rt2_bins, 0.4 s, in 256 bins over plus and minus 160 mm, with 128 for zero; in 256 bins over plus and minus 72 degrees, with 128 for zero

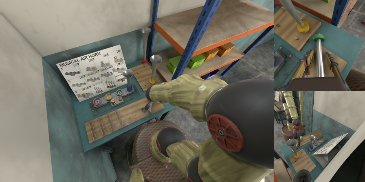R 344 -97 38, 32 -28 -90, -76 -65 -7, 44. Camera 34 165 776, 47 -20 -86, -39 -92 0

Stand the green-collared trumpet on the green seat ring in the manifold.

0 128 128 129 128 128 128 231
